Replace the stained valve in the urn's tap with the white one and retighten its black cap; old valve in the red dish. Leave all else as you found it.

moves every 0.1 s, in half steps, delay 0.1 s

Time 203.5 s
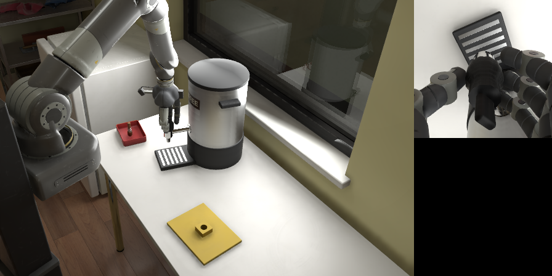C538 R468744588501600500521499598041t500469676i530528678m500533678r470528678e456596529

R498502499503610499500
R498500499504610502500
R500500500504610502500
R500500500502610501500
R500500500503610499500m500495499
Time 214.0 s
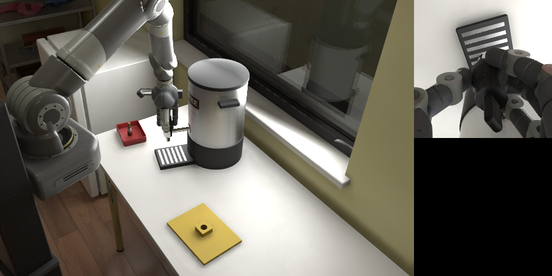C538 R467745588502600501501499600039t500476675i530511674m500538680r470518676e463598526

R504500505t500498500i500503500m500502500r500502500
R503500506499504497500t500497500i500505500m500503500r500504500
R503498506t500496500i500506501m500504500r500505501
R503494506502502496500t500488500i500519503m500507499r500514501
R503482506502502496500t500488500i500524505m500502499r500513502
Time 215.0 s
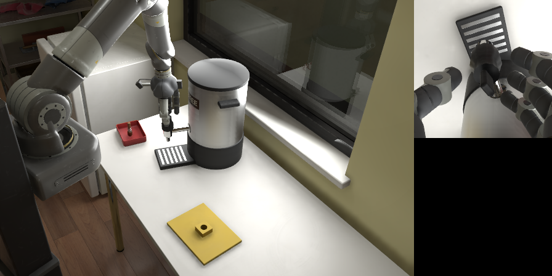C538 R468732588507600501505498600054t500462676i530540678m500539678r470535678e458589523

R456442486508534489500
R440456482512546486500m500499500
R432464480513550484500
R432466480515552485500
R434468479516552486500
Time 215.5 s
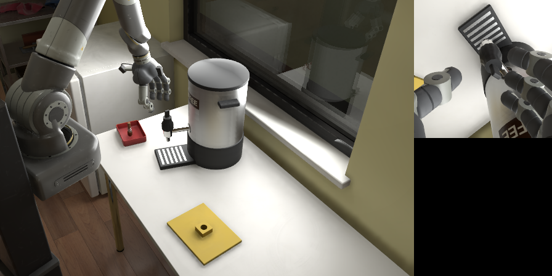C538 R455717585520598506537487592052t500462676i530537678m500537678r470536678e437572519

R442472481515544488500
R456480486513532493500
R475488491509520496500
hold
R498500499
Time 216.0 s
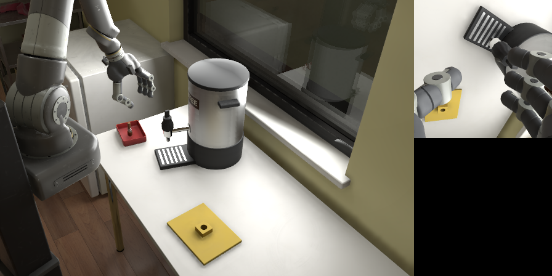C538 R442710580532594510565470570051t500462676i530537678m500537678r470536678e417564516

hold
hold
hold
hold
hold
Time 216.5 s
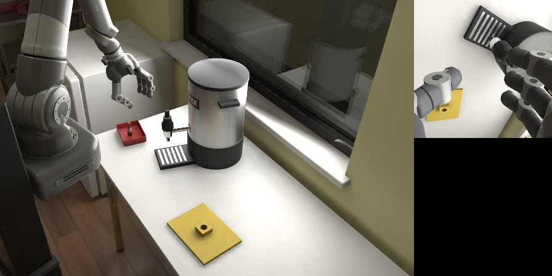C538 R441710580532594510565470570051t500462676i530537678m500537678r470536678e417564516

hold
hold
hold
hold
hold
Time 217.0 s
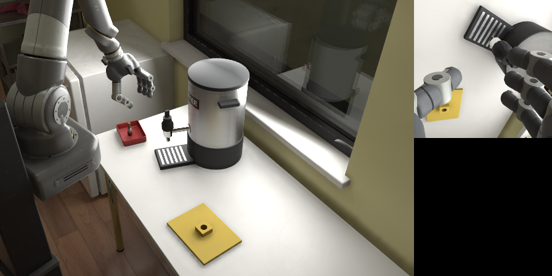C538 R441710580532594510565470570051t500462676i530537678m500537678r470536678e417564516

done
